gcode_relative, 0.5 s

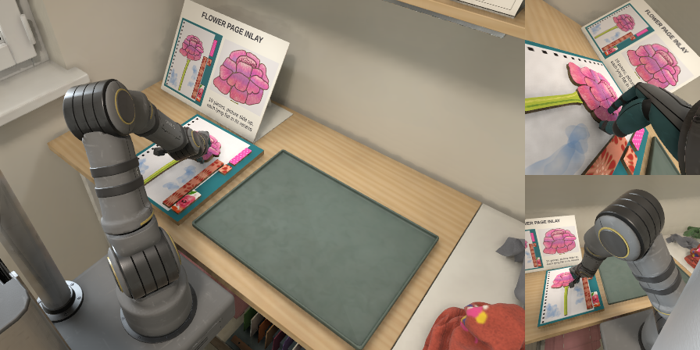R 439 262 34, 17 9 -98, 88 43 19, 9, tips 12 24 104, 13 54 106, 6 36 59. Base. Camera -141 -419 845, 55 44 -71, 64 -77 1

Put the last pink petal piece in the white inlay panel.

G91 G1 X0.0 Y0.0 Z0.0 A0.0 B0.0 C0.0 S11.2
M100 (thumb) -0.4 -6.1 1.0
M100 (index) -0.3 5.3 1.1
M100 (middle) 0.1 0.1 1.0
